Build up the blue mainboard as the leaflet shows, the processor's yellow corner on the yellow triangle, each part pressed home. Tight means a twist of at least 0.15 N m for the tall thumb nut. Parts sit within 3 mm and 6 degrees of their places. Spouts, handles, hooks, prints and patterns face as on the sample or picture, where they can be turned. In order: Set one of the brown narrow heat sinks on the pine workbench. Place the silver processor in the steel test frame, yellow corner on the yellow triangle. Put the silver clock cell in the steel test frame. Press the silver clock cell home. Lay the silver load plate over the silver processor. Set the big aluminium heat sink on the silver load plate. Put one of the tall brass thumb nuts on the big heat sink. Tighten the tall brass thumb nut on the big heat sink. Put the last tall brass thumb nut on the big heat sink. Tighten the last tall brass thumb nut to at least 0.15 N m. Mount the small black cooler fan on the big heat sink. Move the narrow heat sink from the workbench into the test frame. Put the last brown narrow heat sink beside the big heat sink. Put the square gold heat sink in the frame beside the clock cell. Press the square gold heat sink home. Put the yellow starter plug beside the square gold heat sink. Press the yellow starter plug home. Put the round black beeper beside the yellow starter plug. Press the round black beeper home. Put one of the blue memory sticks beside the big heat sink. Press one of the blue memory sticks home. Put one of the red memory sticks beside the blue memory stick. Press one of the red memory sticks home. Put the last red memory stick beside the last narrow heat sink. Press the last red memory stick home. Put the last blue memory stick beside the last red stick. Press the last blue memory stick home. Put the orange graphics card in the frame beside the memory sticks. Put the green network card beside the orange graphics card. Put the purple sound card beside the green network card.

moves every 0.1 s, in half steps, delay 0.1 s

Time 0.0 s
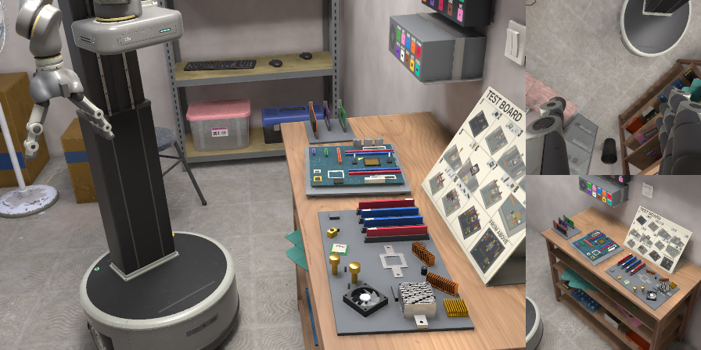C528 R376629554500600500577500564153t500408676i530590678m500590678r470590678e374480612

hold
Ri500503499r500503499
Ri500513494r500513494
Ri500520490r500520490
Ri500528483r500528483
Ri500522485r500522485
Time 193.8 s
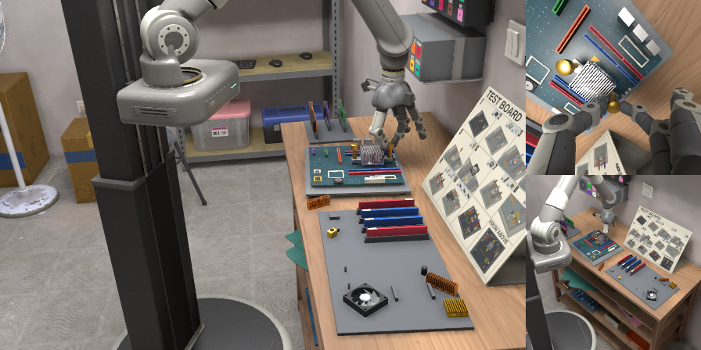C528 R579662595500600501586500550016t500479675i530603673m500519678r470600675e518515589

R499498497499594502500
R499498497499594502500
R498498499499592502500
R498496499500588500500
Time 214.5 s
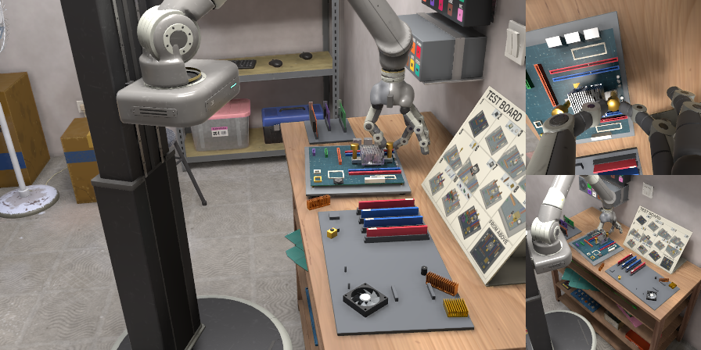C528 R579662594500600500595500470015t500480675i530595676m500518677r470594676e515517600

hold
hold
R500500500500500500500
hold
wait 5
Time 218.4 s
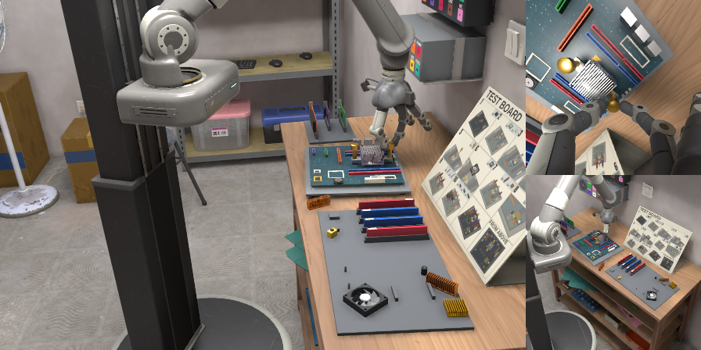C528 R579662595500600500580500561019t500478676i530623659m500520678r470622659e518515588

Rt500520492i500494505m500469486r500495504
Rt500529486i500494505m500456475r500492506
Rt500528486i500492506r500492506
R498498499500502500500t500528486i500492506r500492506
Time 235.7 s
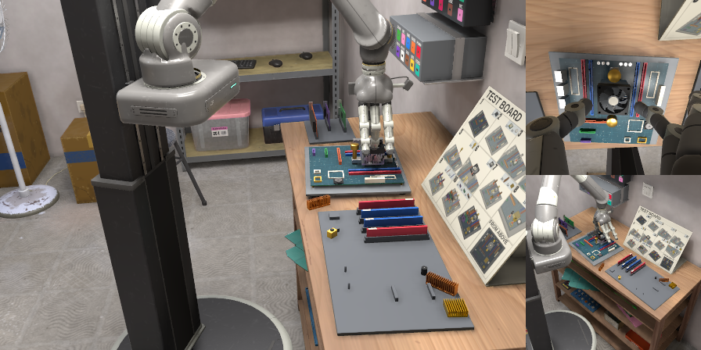C528 R567657596500600500493500400069t500453676i530622659m500545678r470621660e502515617

Rr500504496
hold
R498498499
R492488493500506500500r500503497
R484478484500512500500
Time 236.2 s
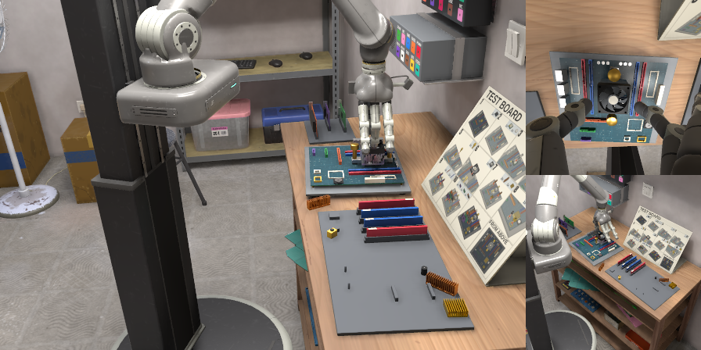C528 R567656596500600500492500400069t500453676i530625657m500545678r470621660e502515617

R468482464500524500500
R452496448500536500500r500503497
R444508438500544500500
R440514433500548500500e498492492
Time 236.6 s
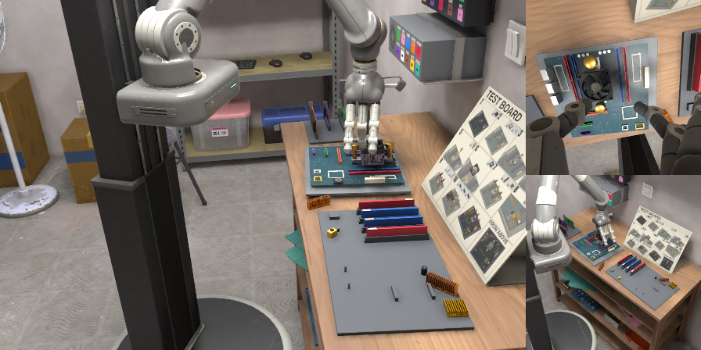C528 R558654587500600500470500404069t500453676i530625657m500545678r470620661e499511615

R435516433500548500500r500503497
R435518433499548502500
R436518431499550502500r500503497
R436518431500550500500r500503497
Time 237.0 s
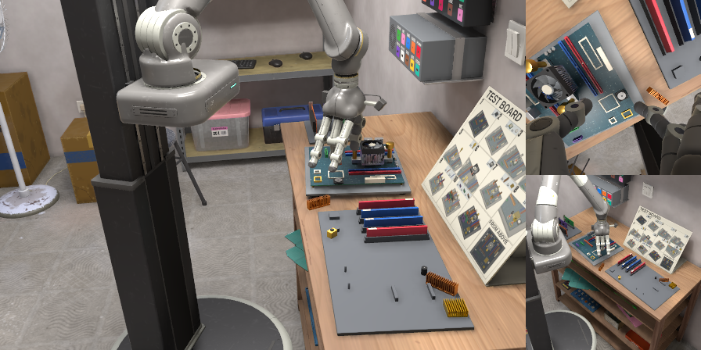C528 R544657572500600500437500422069t500453676i530625657m500545678r470618663e500509612

R438518432500548500500r500503497
R440520436500546500500
R446522442499540502500r500505496
R453526451499534502500e531520479
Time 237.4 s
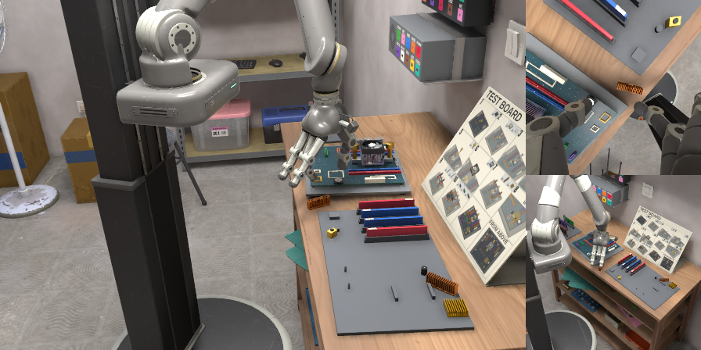C528 R530662557501600500413501451069t500453676i530625657m500545678r470616665e505508604

R469528470500522500500e531526488
R487528487500510500500r500505496e525524494
R498518496r500504496e514514499
Re504504500
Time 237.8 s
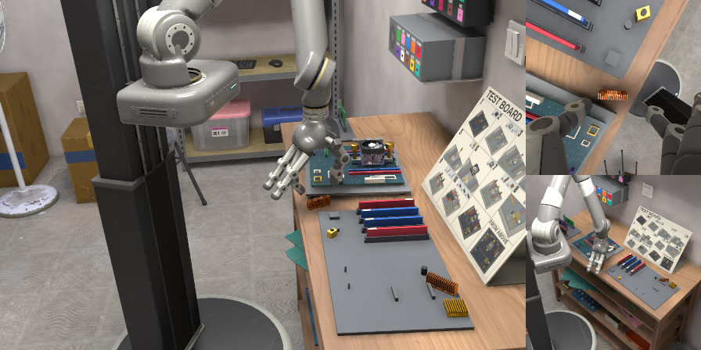C528 R525668552500600500407500464070t500453676i530625657m500545678r470621660e511513600

Rr500504496
hold
R500502500
R497512501
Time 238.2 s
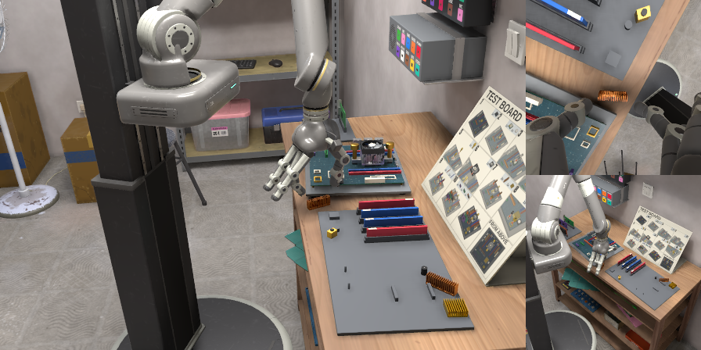C528 R525668552500600500407500464070t500453676i530625657m500545678r470621660e512514600

R497522501499500502500
R499534502
R500540500
R498532499
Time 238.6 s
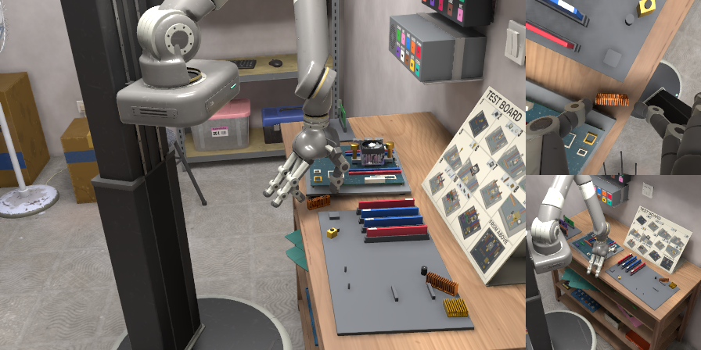C528 R524674552499600500407499464070t500453676i530625657m500545678r470621660e515518601

R500520500
hold
R500502500
hold
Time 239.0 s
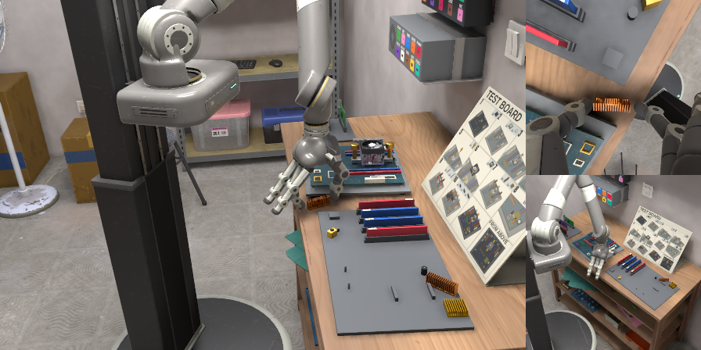C528 R525678552499600500407499464070t500453676i530625657m500545678r470621660e519523601

hold
Rt500504500m500496500r500504497
Rt500512500m500488500
Rt500506500i500498502m500491499r500502498
Rt500502500i500500499m500498500r500501499
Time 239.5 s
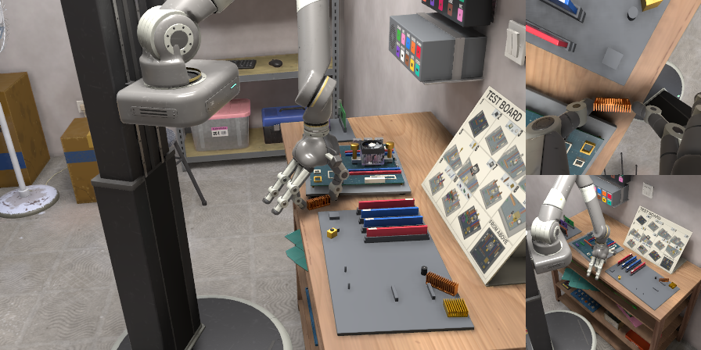C528 R525678552499600500407499464058t500458676i530625657m500539678r470624658e519523601

Rt500505499i500499501m500492498r500499500
Rt500515497i500497503m500477494r500495504
Rt500524494i500495504m500465489r500493506
Rt500525493i500491507m500464488r500492506
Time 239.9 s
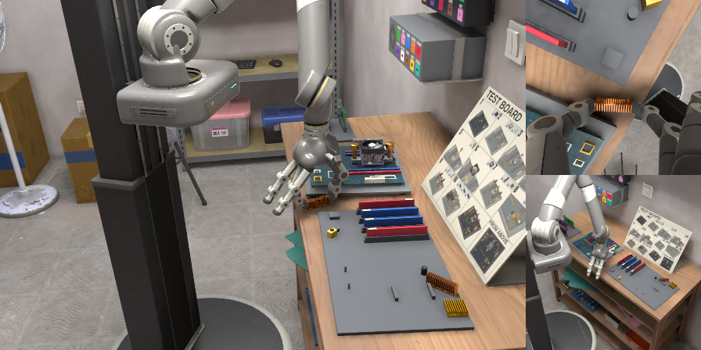C528 R525678552499600500407499464055t500459676i530622660m500537677r470621660e519523601

R498496499t500526493m500463488r500492506
R500482500t500525493i500492506r500492506
R506466501500502500500i500492505r500492505
R528462512500516500500i500492505r500492505
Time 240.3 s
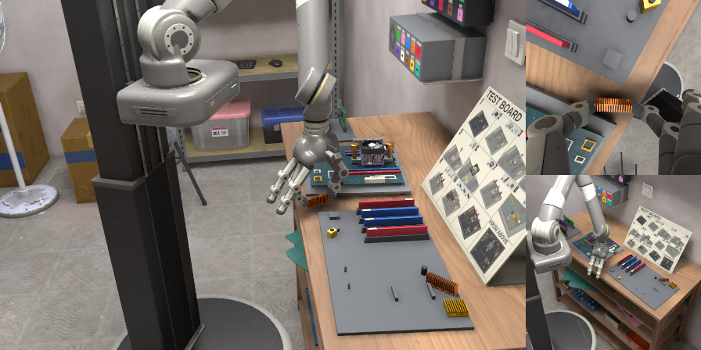C528 R525675552499600500407499464054t500460675i530612667m500537677r470612667e518521601

R550466525500528500500i500493504r500492505
R556478527500530500500i500493504r500492505
R553488525500530500500i500493504r500492504
R561490527500530500500
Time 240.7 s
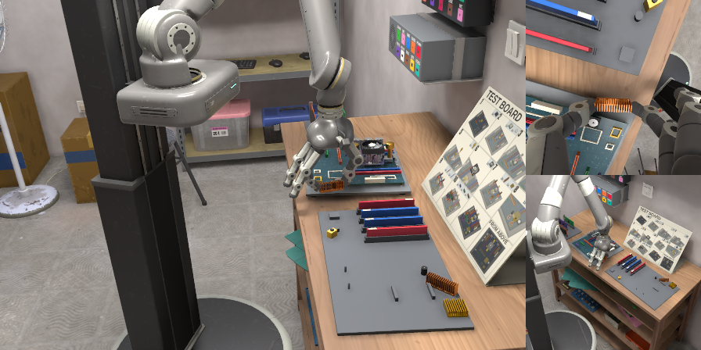C528 R535669557499600500401499483053t500460675i530603673m500537677r470602673e512517605

R574488533501530498500i500496502r500495502
R580486538501526498500r500496502
R580486538498518499500
R568488531498510499500i500498501
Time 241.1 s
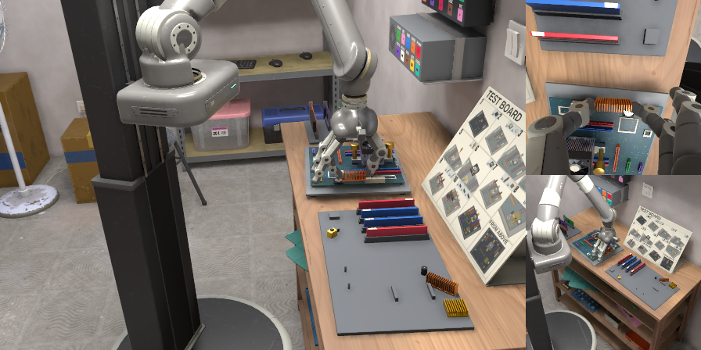C528 R551666564500600500400500504053t500460675i530598675m500537677r470596676e510522614

R556492527
R559496526
R561502527
R542516520
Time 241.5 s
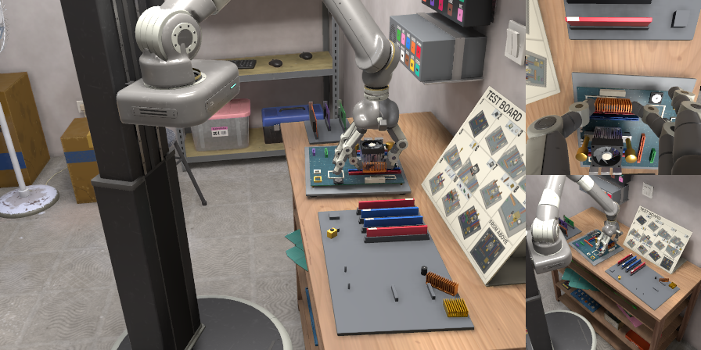C528 R567665571500600499400500507053t500460675i530597676m500537677r470594676e511529619

R520526510
R506518501
hold
hold
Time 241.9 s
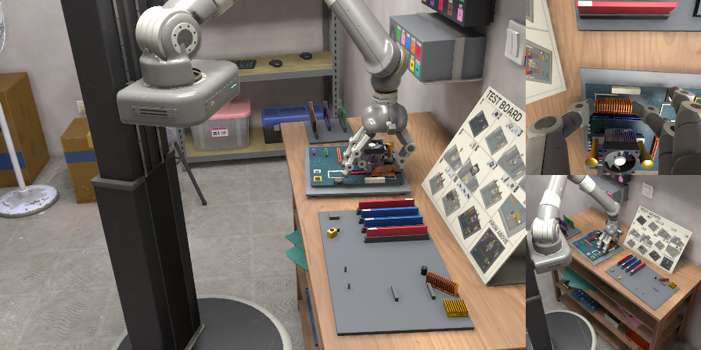C528 R569668573500600499400500507053t500460675i530597676m500537677r470594676e514532619

hold
hold
R503506499t500535488m500449478r500501499
R503512499502500501500t500538487m500446475
R503514499t500538486m500445474
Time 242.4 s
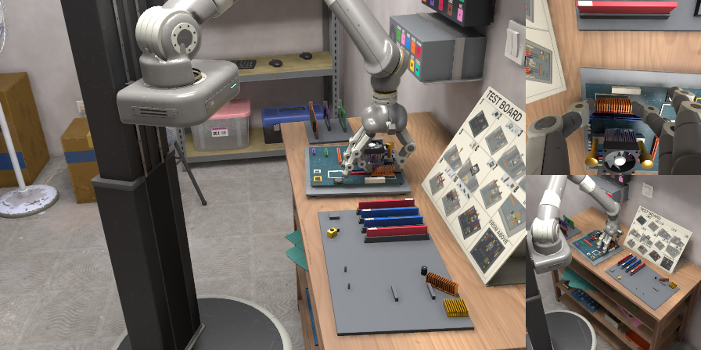C528 R570669573500600500400500507053t500460675i530597676m500537677r470594676e514533619

R501512498t500538486i500499500
R498512499r500499501
R498516499i500499500
R498524499i500499500
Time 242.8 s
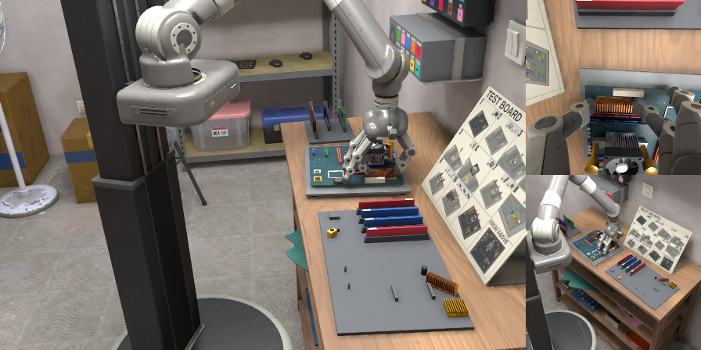C528 R570671573500600500400500507053t500461675i530596676m500537677r470595676e515534618

R497530501
R497536501
R497540501
hold
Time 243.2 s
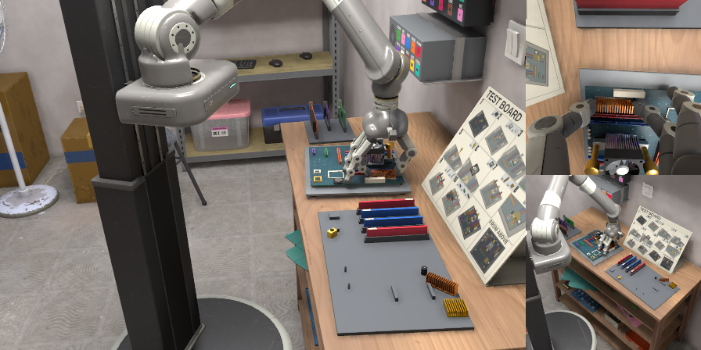C528 R570672572500600500400500507052t500462674i530595676m500538677r470594677e516535618

hold
R496522500
R496512500
R496510500
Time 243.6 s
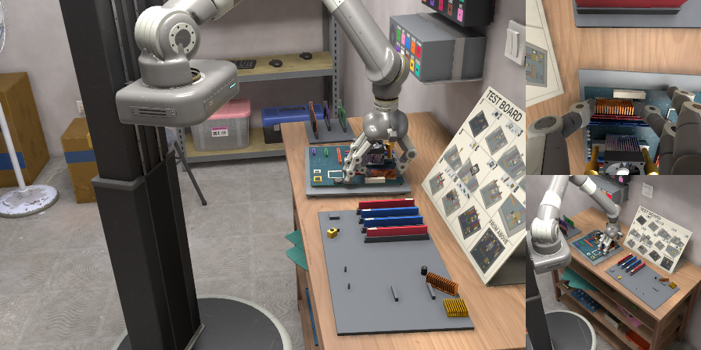C528 R570673572500600501400500507052t500462674i530595676m500538676r470596676e516535618

hold
hold
R497506501t500519495m500469491r500499500
R497502501t500500499m500499501r500501500
R497502501t500499500m500501500r500501500
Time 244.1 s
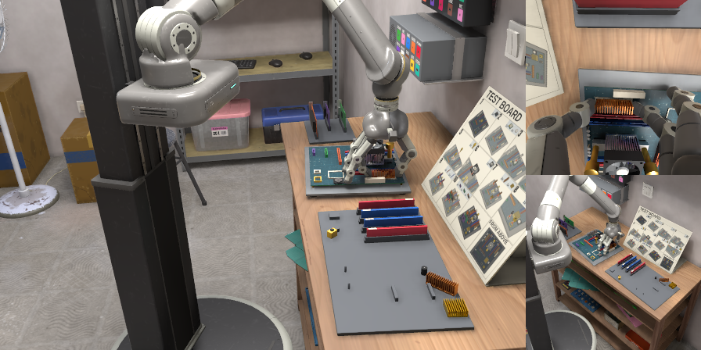C528 R570673572500600500400500507053t500461675i530595676m500537677r470595676e516535618

Rt500498500m500502500
R498502499t500498500m500503500r500499500
Rt500495500i500509496m500505500r500508496
Rt500494501i500517491m500506501r500516491
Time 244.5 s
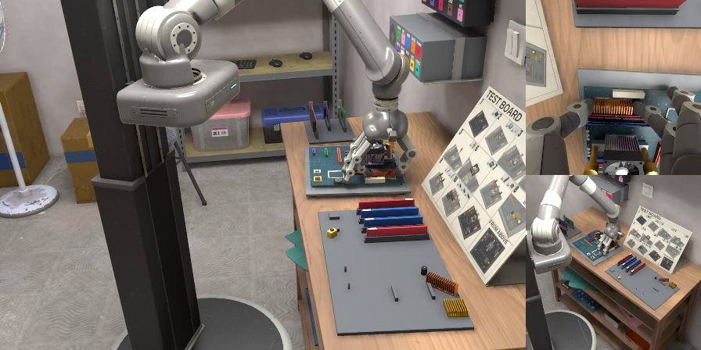C528 R570673572500600500400500507061t500457675i530596676m500541677r470597676e516535618

R500498500t500494501i500517490m500506501r500519489e497502505
R500484500t500497501i500516489m500505501r500516489e491494507
R500470500i500514489m500502500r500513490
R500464500i500511492m500499500r500510492
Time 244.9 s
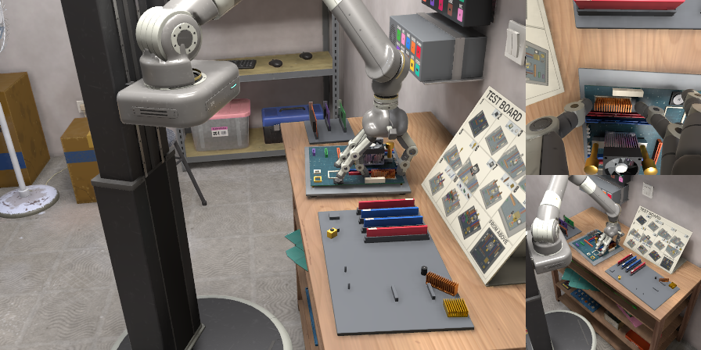C528 R570670573500600500400500507071t500452676i530615665m500547678r470616664e515535619

R500468500i500507495m500499500
R500480500i500504497r500503497
R500494500i500501499r500501499
Rr500501499
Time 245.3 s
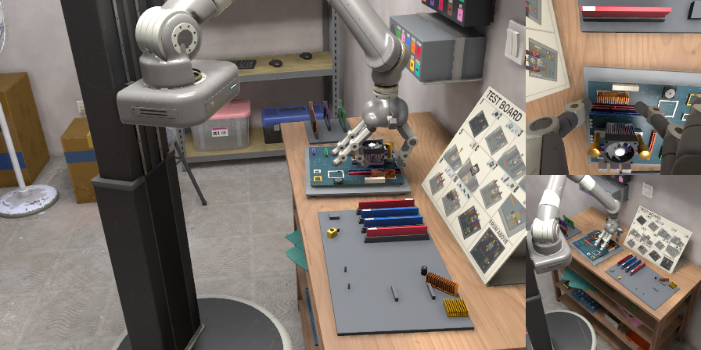C528 R570665573500600500400500506071t500452676i530625657m500546678r470623659e512530619

Rr500504496
R500500496i500502498r500503497
R501500479500504500500r500503497
R502498457500508500500
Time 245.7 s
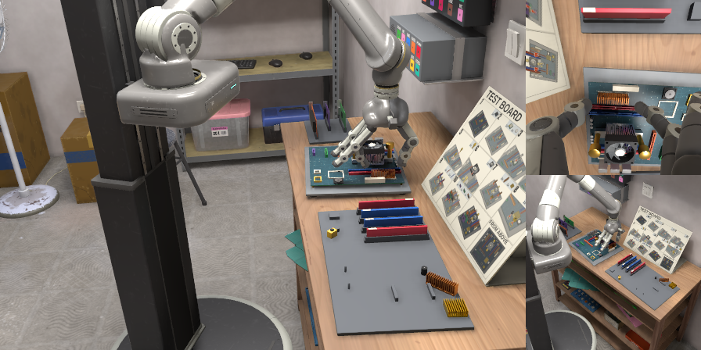C528 R570665572500600500400500507071t500452676i530623659m500546678r470622659e512530619

R503498429500512500500
R504496407500516500500
R506496396500520500500
R504496395500520500500
